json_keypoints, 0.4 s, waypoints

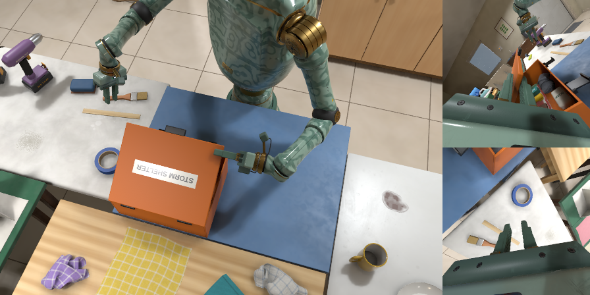R 558 -175 210, 33 11 -94, 93 11 34, 22. L 420 272 257, 56 -83 0, -39 -26 -88, 15. Base. Camera 774 737 1368, -29 -37 -88, -76 65 -2
{"right": {"points": [518.8, -188.0, 322.4, 538.7, -177.1, 202.7, 578.1, -172.5, 217.1]}, "left": {"points": [353.4, 371.7, 257.0, 413.8, 267.6, 241.7, 427.2, 276.7, 272.3]}, "base": [0.0, 0.0, 0.000]}

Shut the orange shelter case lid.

{"right": {"points": [518.8, -188.3, 321.6, 538.6, -177.5, 201.9, 578.0, -172.8, 216.3]}, "left": {"points": [333.7, 362.0, 203.8, 396.9, 259.9, 187.2, 404.1, 264.7, 220.6]}}
